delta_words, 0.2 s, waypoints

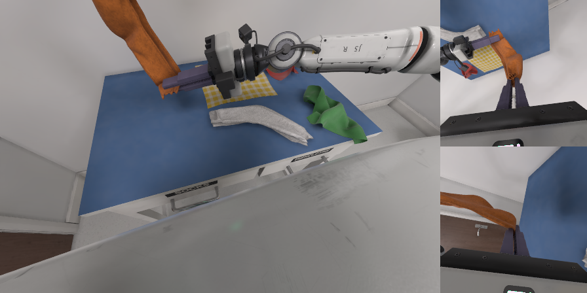R -123 233 320, -96 29 2, 29 94 14, 4. L -177 -6 325, 1 76 65, -100 0 2, 8. Base. Head -19 58. Camera 1138, 0 85 53, 100 0 0

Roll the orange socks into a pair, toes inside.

R right 0 tipnear 9 cw 2 tipleft 1 open 1 L right 1 down 1 away 4 tipaway 0 close 1 B500500500
